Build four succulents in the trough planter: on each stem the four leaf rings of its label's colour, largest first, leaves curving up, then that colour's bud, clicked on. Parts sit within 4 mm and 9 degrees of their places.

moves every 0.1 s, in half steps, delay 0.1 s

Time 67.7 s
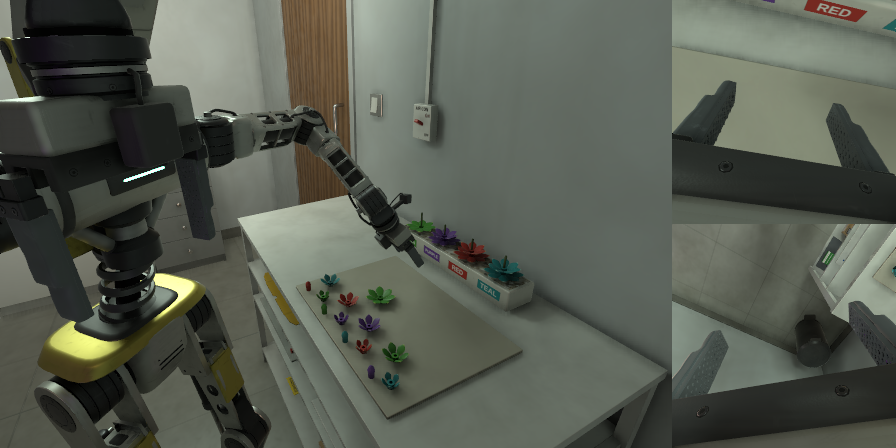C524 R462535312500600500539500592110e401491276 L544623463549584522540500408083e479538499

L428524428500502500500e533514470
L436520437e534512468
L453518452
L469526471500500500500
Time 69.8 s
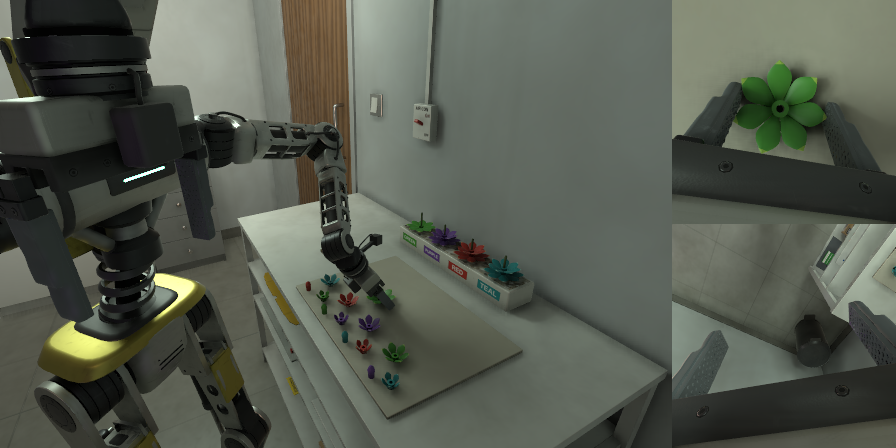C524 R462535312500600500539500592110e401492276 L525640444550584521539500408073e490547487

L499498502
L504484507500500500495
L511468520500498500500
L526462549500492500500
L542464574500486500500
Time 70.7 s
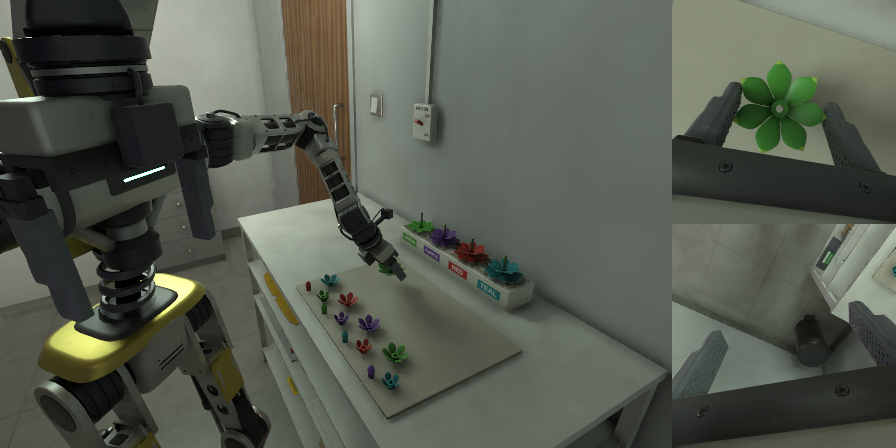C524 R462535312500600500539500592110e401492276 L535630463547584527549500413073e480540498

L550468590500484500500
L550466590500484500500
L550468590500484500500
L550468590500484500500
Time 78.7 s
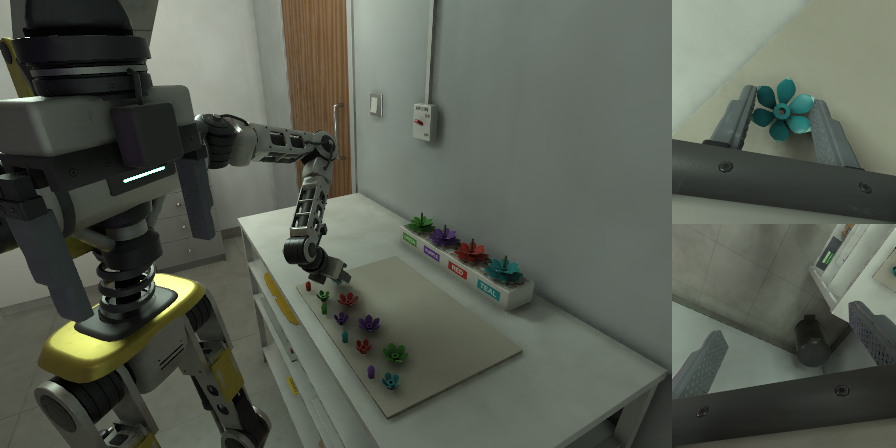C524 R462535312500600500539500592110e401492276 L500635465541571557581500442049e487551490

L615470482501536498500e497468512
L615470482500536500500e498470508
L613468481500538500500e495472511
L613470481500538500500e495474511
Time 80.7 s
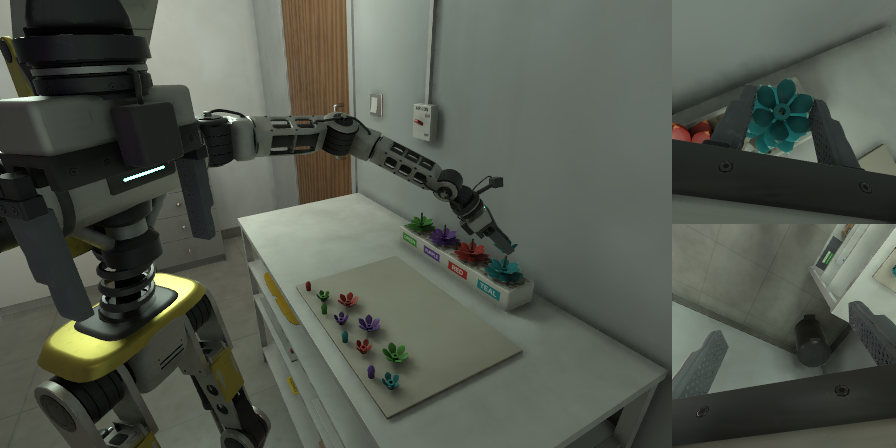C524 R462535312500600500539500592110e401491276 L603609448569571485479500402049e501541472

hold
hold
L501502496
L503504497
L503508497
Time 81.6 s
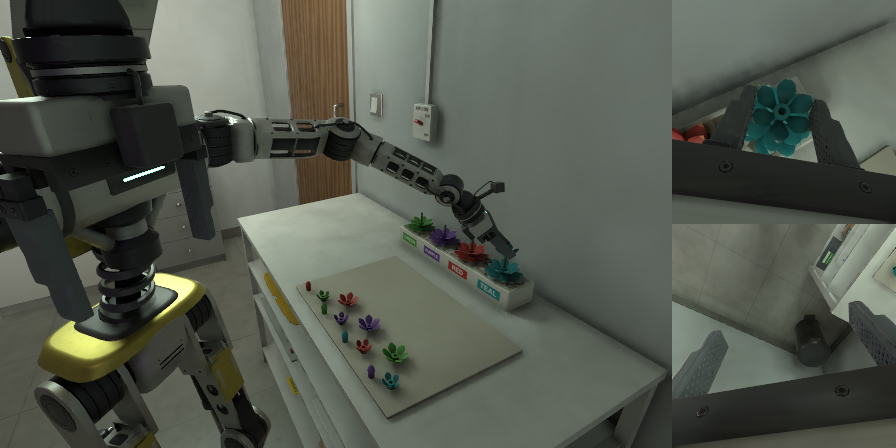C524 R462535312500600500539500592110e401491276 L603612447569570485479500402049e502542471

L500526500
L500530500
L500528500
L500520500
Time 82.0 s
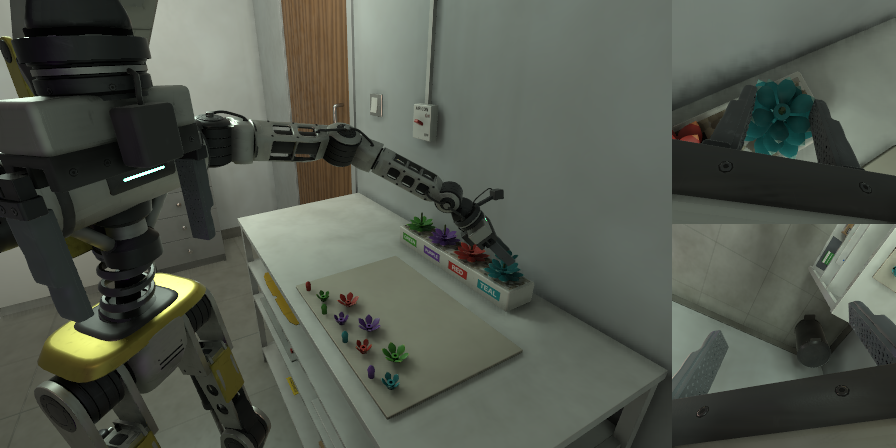C524 R462535312500600500539500592110e401491276 L603617447569571485479500402049e502547468

L500510500
hold
hold
L500500500500500500510
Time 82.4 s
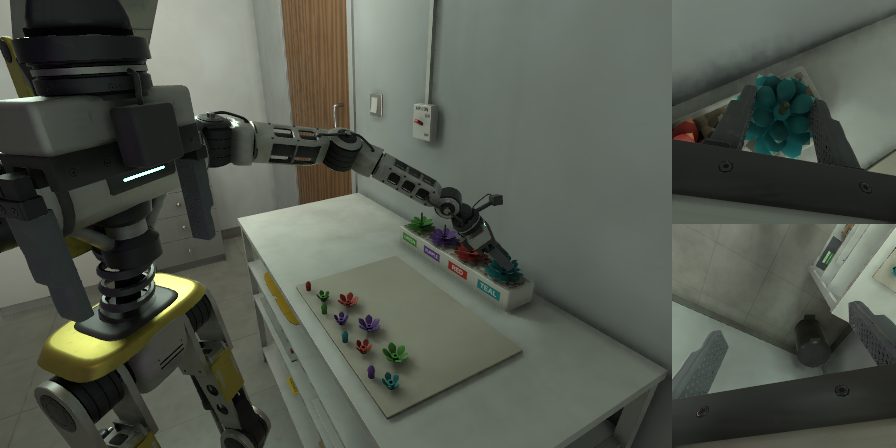C524 R462535312500600500539500592110e401491276 L603619447569571485479500402049e502548468

hold
hold
hold
L500496500
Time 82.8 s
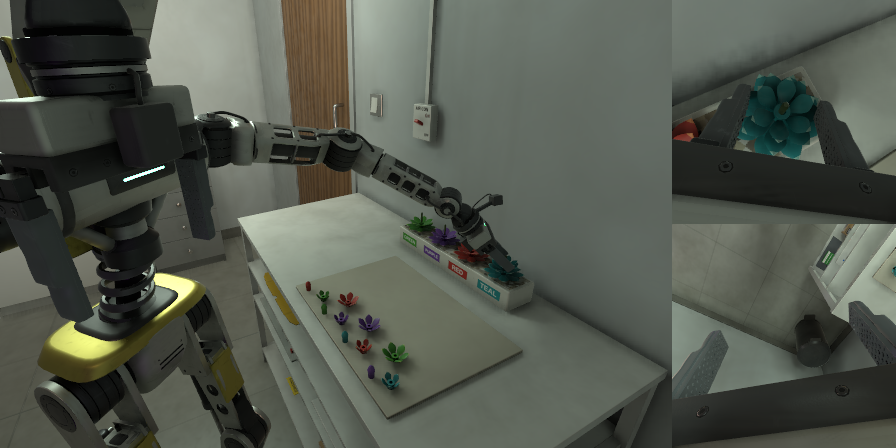C524 R462535312500600500539500592110e401491276 L603619447569571485479500402059e502548468

L498480499
L494462500
L477460500501494502500
L459470499501488504500e484454541
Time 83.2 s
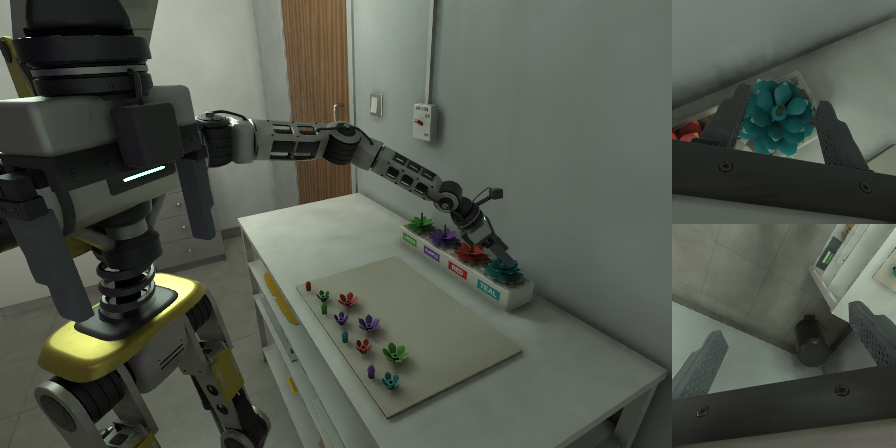C524 R462535312500600500539500592110e401491276 L601613447569571486481500402059e501541472

L445480497499484504507e476468549
L424496498496478505500
L406512495496474505500
L396520494498470506500
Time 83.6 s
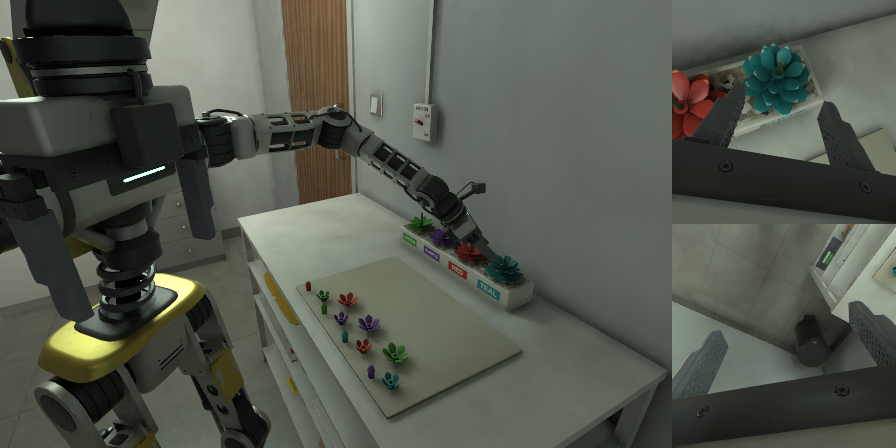C524 R462535312500600500539500592110e401492276 L586612446568573496496499400066e495537483

L394522494498470506500
L394524494498470508500
L392524493498470508500e485506517
L392526493498470508500e488504513
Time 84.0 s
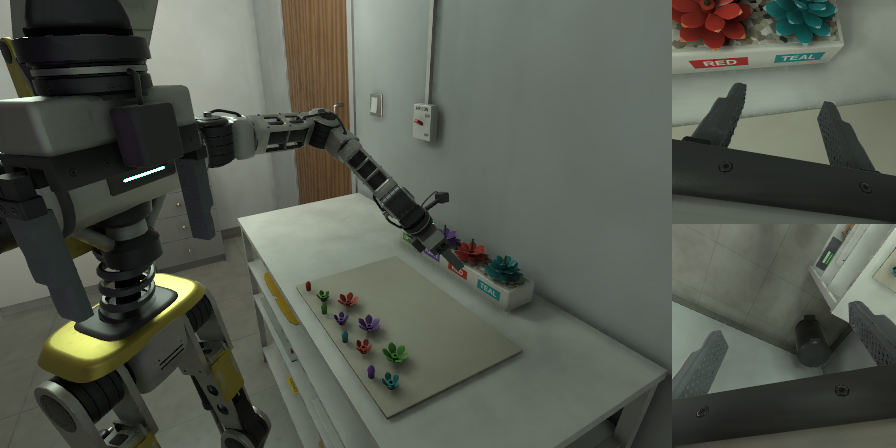C524 R462535312500600500539500592110e401492276 L563616445564576510518498402066e490538489

L392526493498470508500e495508505
L390526494498468508500e498510501
L390526494498468508500
L390526494498470508500
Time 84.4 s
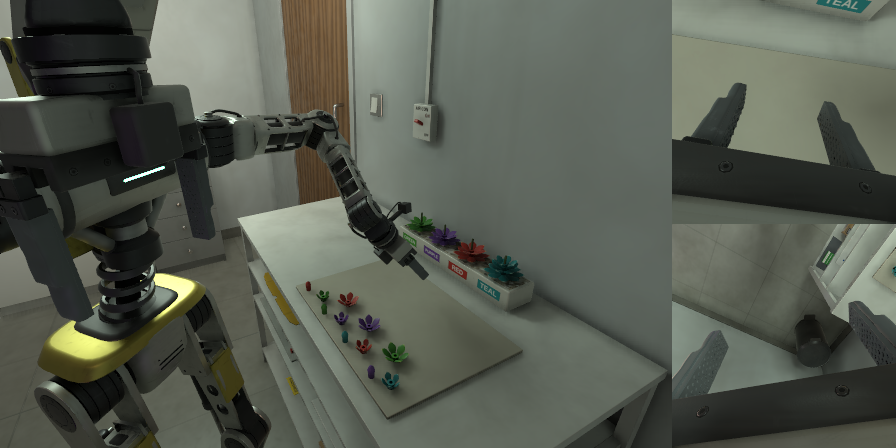C524 R462534312500600500539500592110e401491276 L540621444557579522540497408066e489540490

L392524493500470508500
L390524493500470508500
L392524493498470508500e517520478
L402522494498474508500
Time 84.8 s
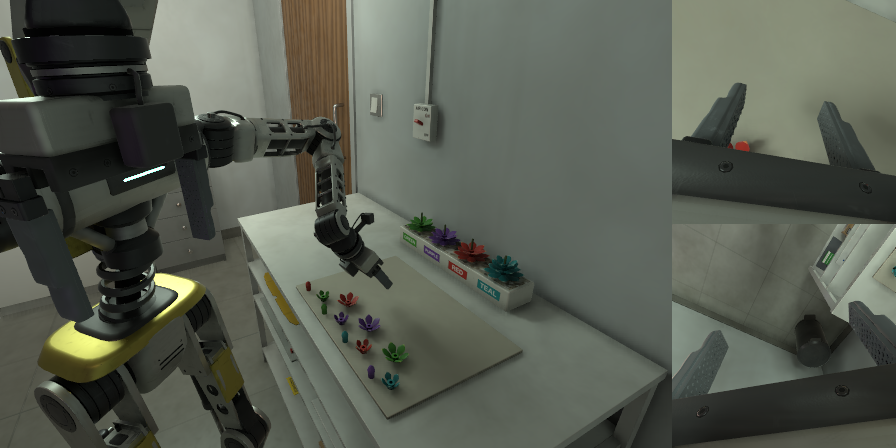C524 R462535312500600500539500592110e401492276 L516626442547582532559498419066e491545487

L417518494498478506500
L441522496499484504500
L468524497499490502500
L488518499
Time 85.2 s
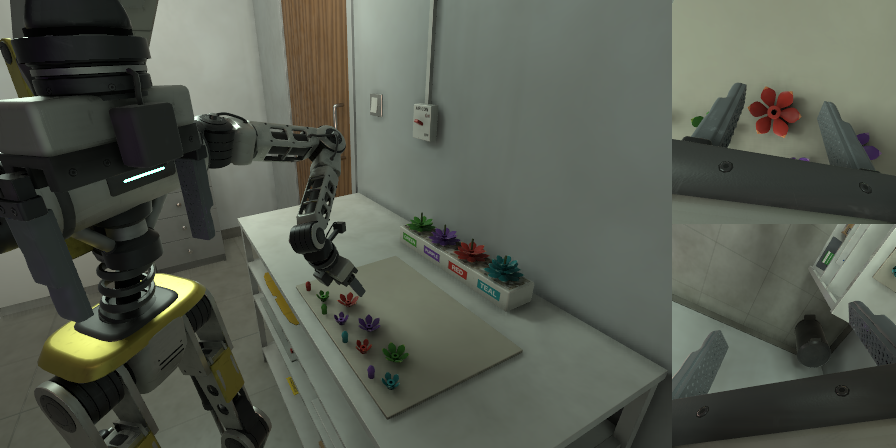C524 R462534312500600500539500592110e401492276 L504630441541584537568499426066e492549484

hold
L500500500499500502500
hold
hold
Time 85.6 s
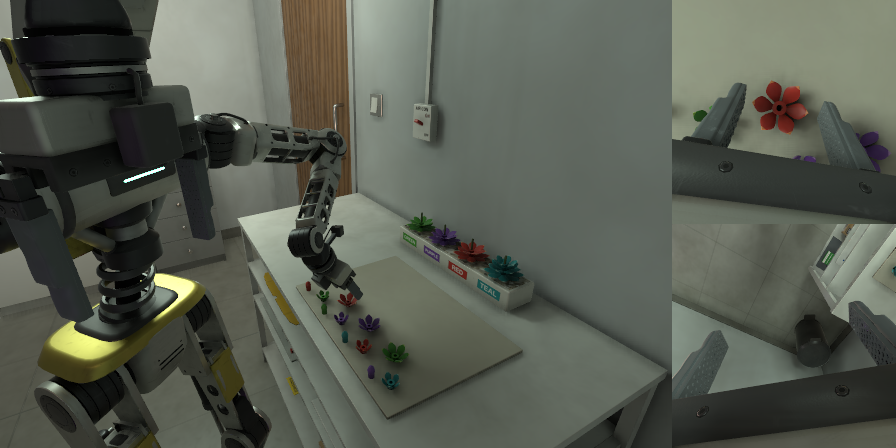C524 R462534312500600500539500592110e401492276 L503631441540584537569500427066e493550483

L502516501
L502530501
L499534502
L500528500
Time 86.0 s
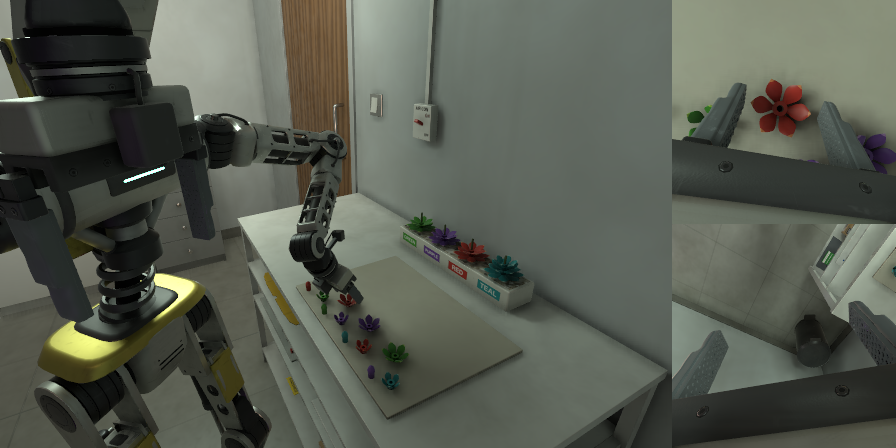C524 R462535312500600500539500592110e401492276 L503636441540584537569500427066e493553482

L500520500
L500510500
L500504500
hold
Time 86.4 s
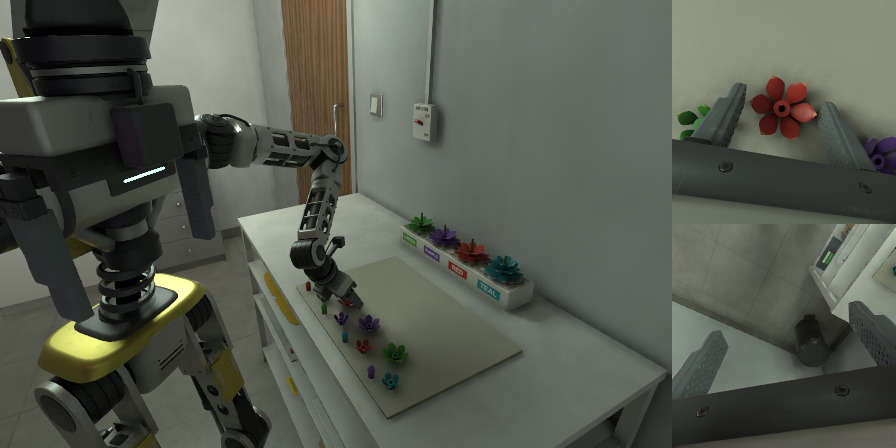C524 R462535312500600500539500592110e401492276 L503639441540584537568500427066e493554481

hold
L500500500500500500487
hold
hold
hold
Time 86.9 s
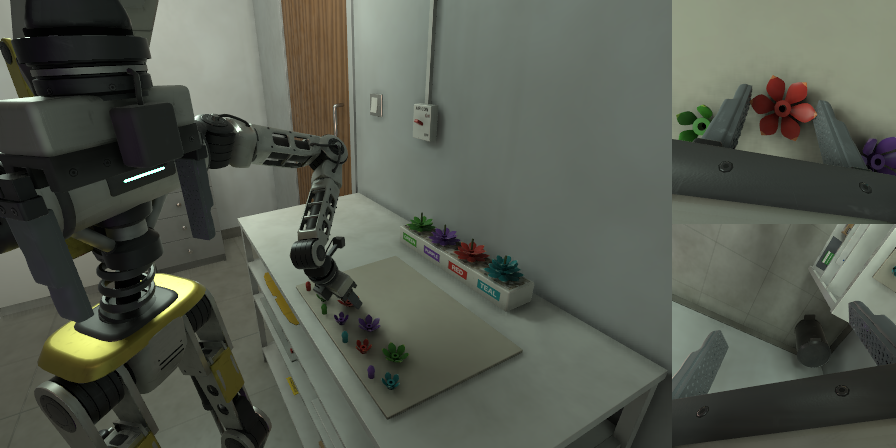C524 R462535312500600500539500592110e401492276 L503639441540584537568500427057e493554481

L502498501
L515490506500502500495
L532478511500504500500
L561470521500510500500e490460528
L587468530500514500500
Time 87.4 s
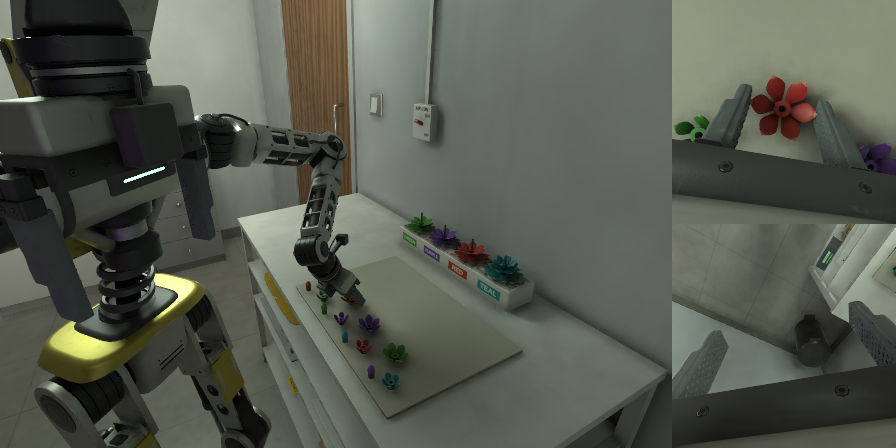C524 R462535312500600500539500592110e401492276 L506637443540584537567500426057e492552483

L598466535500516500500
L600466536500516500500
L600466536501516498500
L600466536501516498500
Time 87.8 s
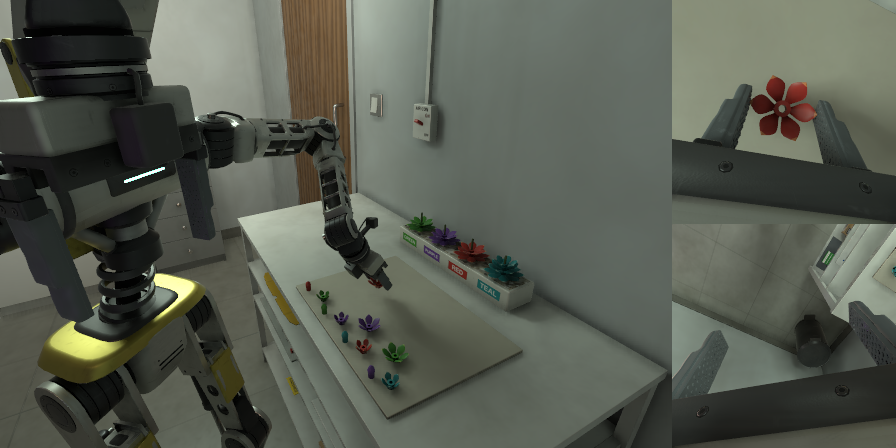C524 R462535312500600500539500592110e400492276 L526630450544584532559500419057e488543490

L598466535500516500500
L600466536500516500500
L600466536500518500500e502480501
L598464535501518498500
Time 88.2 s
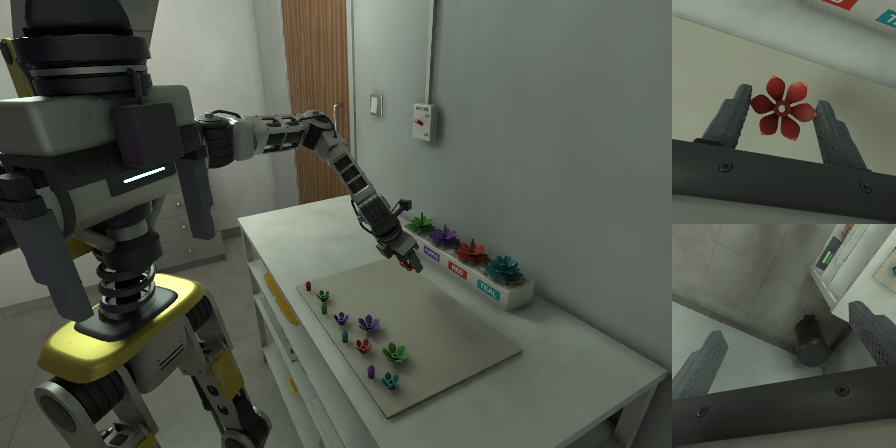C524 R462534312500600500539500592110e400492276 L550622458547584526548500412057e486539493

L599464533501516498500
L598466535500516500500
L598466535500516500500
L597466533501516498500
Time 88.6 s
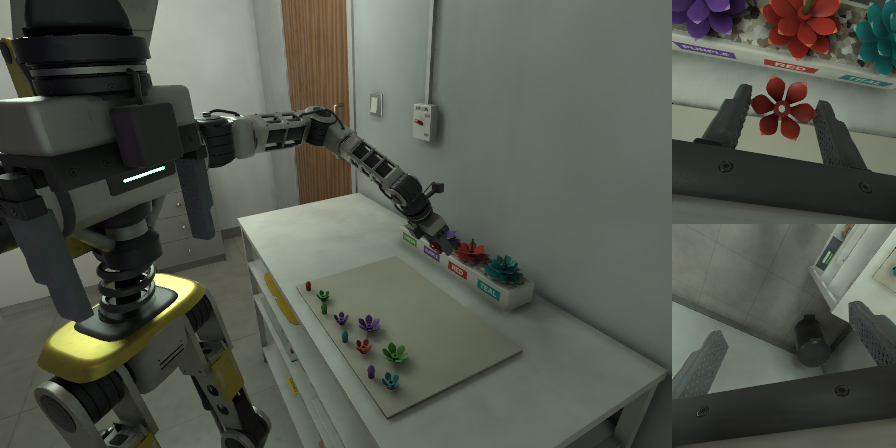C524 R462535312500600500539500592110e400492276 L569615465550584521538500408057e488537491

L587470530501516498500
L574476527500514500500
L549492518502508501500
L526508509502504499500
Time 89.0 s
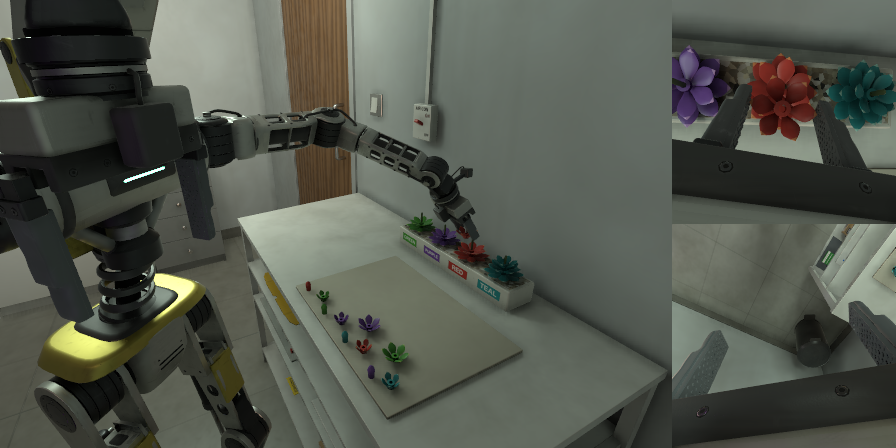C524 R462535312500600500539500592110e400492276 L589608472552584514527499404057e495538482

L509512505
hold
hold
L499500502
hold
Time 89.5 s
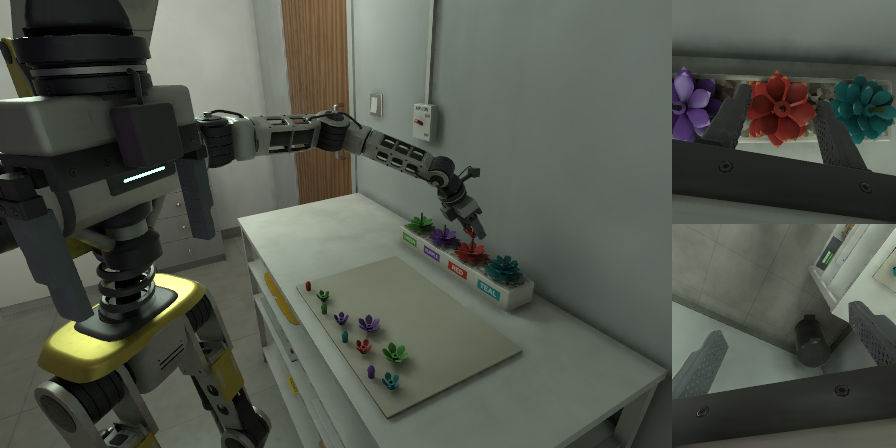C524 R462535312500600500539500592110e400492276 L591610473553584514526500403057e496539481

L500502500
L501504498
L502506499
L502508501
L500510500
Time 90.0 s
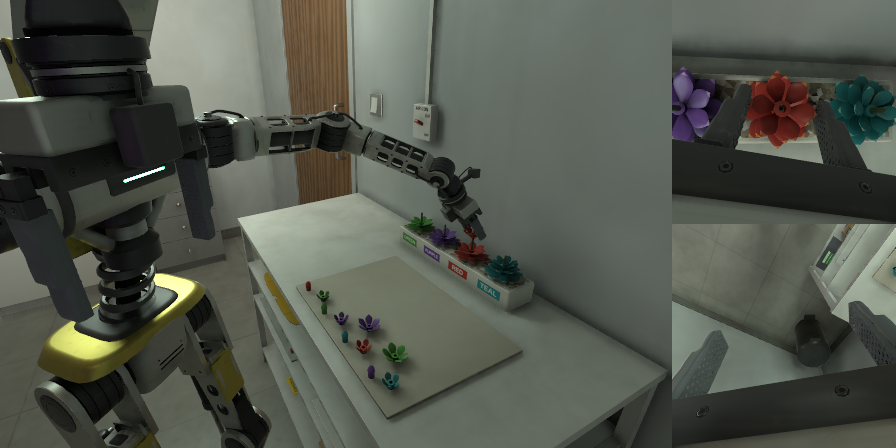C524 R462535312500600500539500592110e401492276 L591611473553584515526500403057e496539481

L501510498
L501516498
L500524500
L500530500
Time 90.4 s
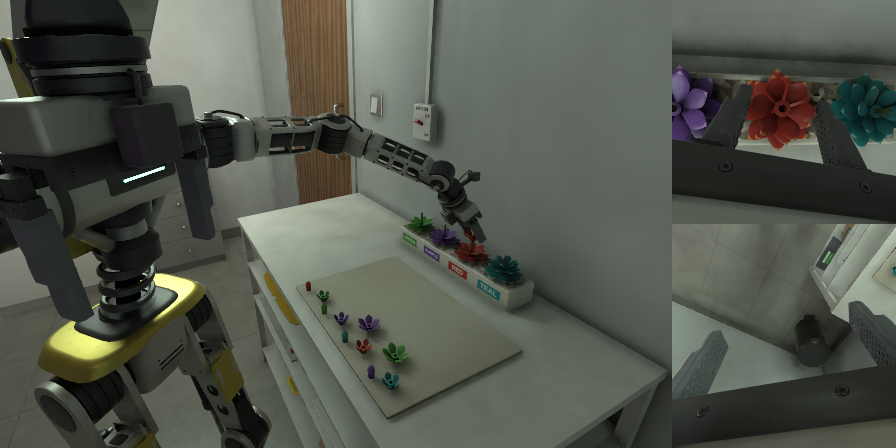C524 R462535312500600500539500592110e401492276 L591613473553584514526500403057e497540480

L500528500
L500522500
L500514500
hold
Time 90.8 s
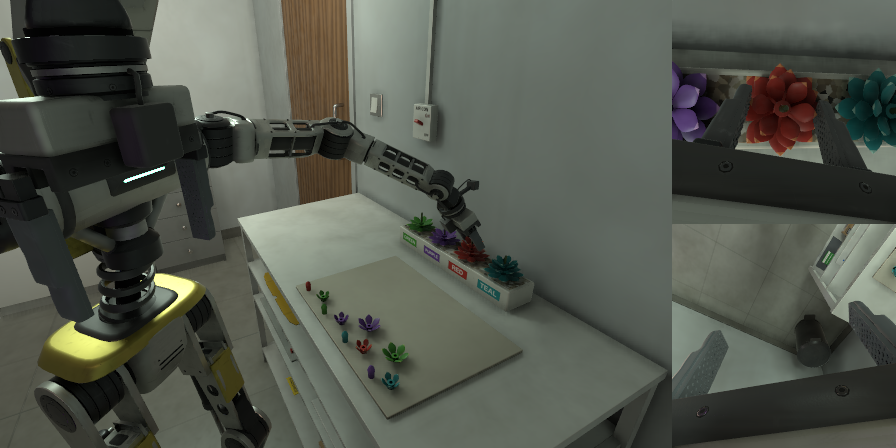C524 R462535312500600500539500592110e401492276 L591619473553584515526500404057e498543478

L500502500
hold
hold
L500500500499500502510
hold
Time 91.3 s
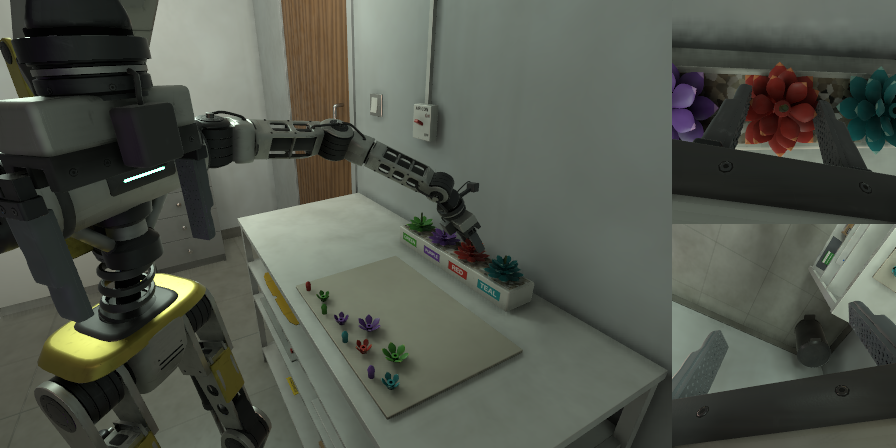C524 R462535312500600500539500592110e401492276 L591620473552584514526500403066e498544477

hold
hold
L498488499
L493468496
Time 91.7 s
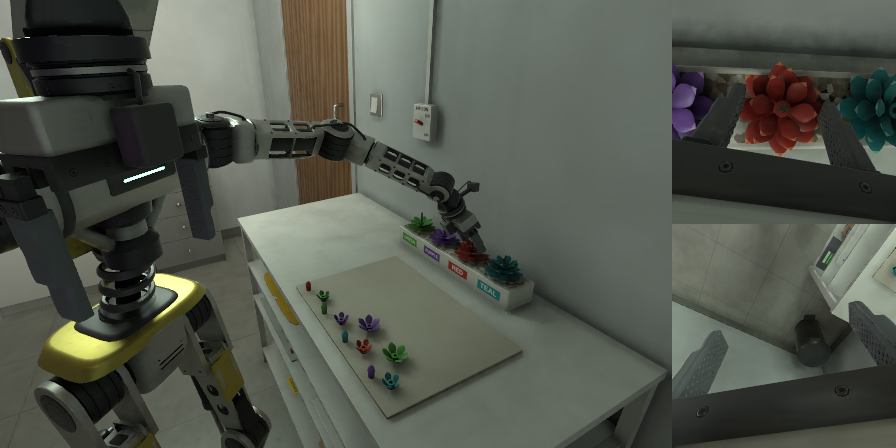C524 R462535312500600500539500592110e401492276 L591619472552584514526500403067e498543478

L474464482
L443480457500496500500e477466537
L418498442500492500492
L410510436500492500500
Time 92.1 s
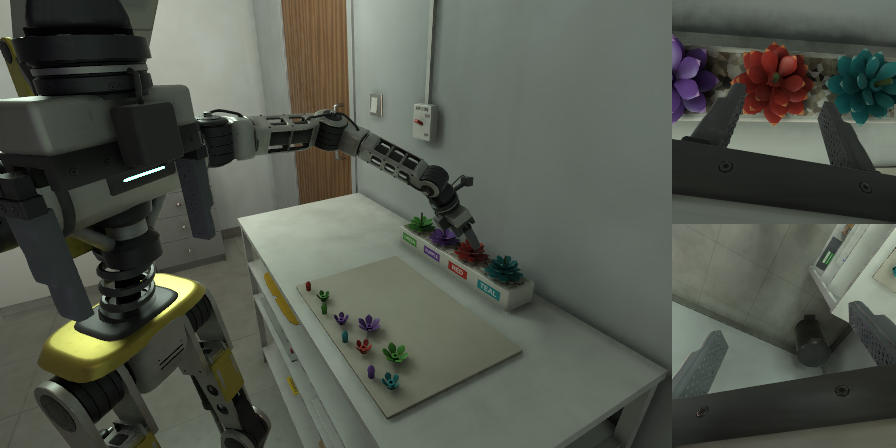C524 R462534312500600500539500592110e401491276 L580614465552584516529500404059e493537485

L408518435500492500500
L408518433500492500500
L408518433500492500500
L408518433499492502500
